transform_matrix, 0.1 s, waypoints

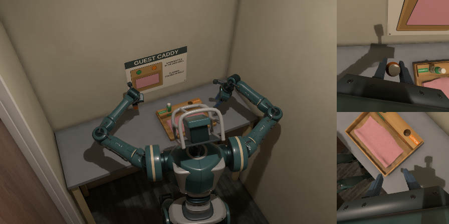R 512 -225 169, 10 37 -92, 97 -24 1, 56. L 580 289 168, 53 1 -85, 1 -100 -1, 31. Base. Camera -817 216 1589, 67 -7 -74, -12 -99 -2
right matrix: 0.217 0.971 0.099 0.512 0.898 -0.239 0.370 -0.225 0.383 0.009 -0.924 0.169; gripper: 0.056
left matrix: 0.848 0.012 0.530 0.580 0.005 -1.000 0.014 0.289 0.531 -0.009 -0.848 0.168; gripper: 0.031
base: 0.000 0.000 0.000

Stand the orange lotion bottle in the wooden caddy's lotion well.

right matrix: 0.207 0.974 0.091 0.505 0.903 -0.226 0.366 -0.250 0.377 0.006 -0.926 0.173
left matrix: 0.846 -0.007 0.533 0.592 -0.006 -1.000 -0.004 0.137 0.533 0.000 -0.846 0.168; gripper: 0.024
